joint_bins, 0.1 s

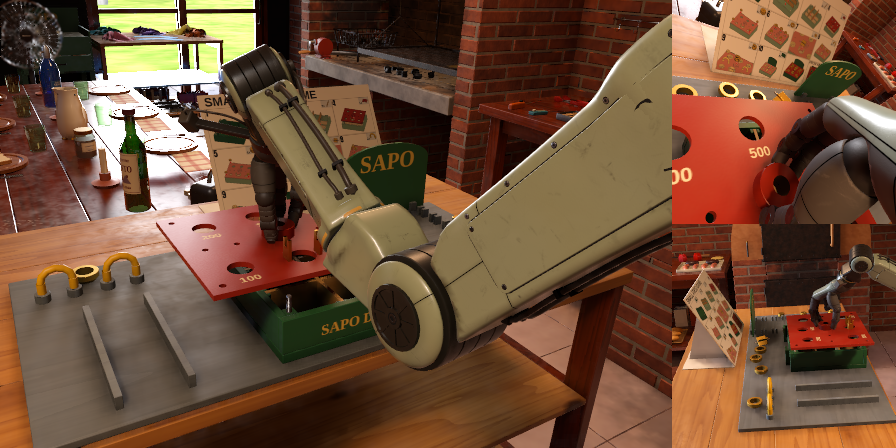R joints -20 34 86 -28 -94 43, 733 147 165, 0 0 -100, 85 -52 0, 40, tips 19 26 149, 32 86 150, 8 85 150, -13 52 67. Torso joints 789. Base. Camera -85 308 522, 88 -27 -39, -28 -96 3

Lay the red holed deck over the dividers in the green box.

136 128 129 132 130 121 57 128 128 128 128 128 128 128 128 128 128 128 128 128 128 128 128
